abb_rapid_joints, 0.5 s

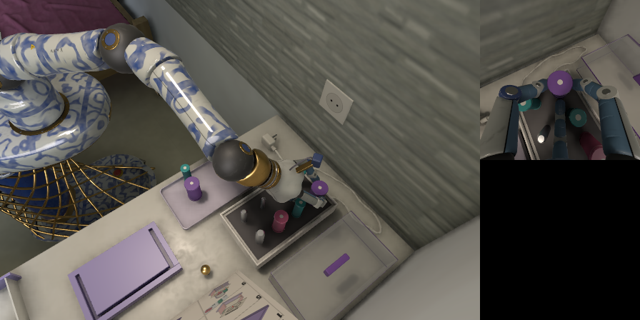R joints 10 73 -63 57 106 60 44, 744 -346 100, 71 0 -70, -36 -86 -36, 38, tips 0 -27 147, 24 14 147, -22 13 146. Torso joints 448. Base. Camera 543 -632 749, 6 52 -85, 99 -13 0
MoveAbsJ [9.5,73.5,-63.3,57.5,106.3,60.4,43.6], vmax, fine, tool0;
g_MoveTo 37.7;
Set_thumb [0.0,-27.3,146.7];
Set_index [23.7,14.3,146.9];
Set_middle [-22.0,13.0,146.1];
Set_torso [448.1];
Set_base [0.0,0.0,0.0];

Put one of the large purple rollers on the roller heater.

MoveAbsJ [9.5,74.6,-63.1,57.5,107.4,59.9,42.7], vmax, fine, tool0;
g_MoveTo 44.7;
Set_thumb [0.0,-31.6,147.0];
Set_index [26.6,16.7,147.2];
Set_middle [-25.2,15.2,146.1];
Set_base [0.0,-0.2,0.0];
